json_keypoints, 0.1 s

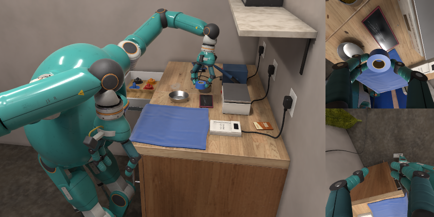R 379 -336 318, 0 0 -100, -100 1 0, 50, tips 0 -34 145, 12 33 146, -12 33 146. L 369 393 251, -7 -21 -97, 94 -35 1, 43, tips 0 30 145, 12 -30 147, -12 -30 146. Base. Camera 701 -760 757, -37 80 -47, 91 41 -1
{"right": {"points": [378.9, -336.0, 438.1, 414.2, -336.9, 318.1, 344.3, -336.0, 318.0], "thumb": [0.0, -34.2, 145.1], "index": [11.5, 32.9, 146.1], "middle": [-11.5, 32.9, 146.1]}, "left": {"points": [377.0, 418.4, 368.2, 398.8, 381.7, 251.7, 339.5, 404.0, 250.8], "thumb": [0.0, 30.3, 145.3], "index": [11.5, -30.2, 146.7], "middle": [-11.5, -30.2, 146.5]}, "base": [0.0, 0.0, 0.000]}

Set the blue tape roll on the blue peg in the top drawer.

{"right": {"points": [379.0, -335.9, 438.0, 414.5, -336.9, 318.1, 344.2, -336.1, 317.9], "thumb": [0.0, -34.5, 145.1], "index": [11.5, 33.3, 146.2], "middle": [-11.5, 33.3, 146.2]}, "left": {"points": [354.3, 447.8, 371.5, 364.0, 412.8, 254.6, 321.9, 436.8, 253.9], "thumb": [0.0, 17.1, 141.6], "index": [11.5, -19.3, 144.0], "middle": [-11.5, -18.7, 143.8]}}
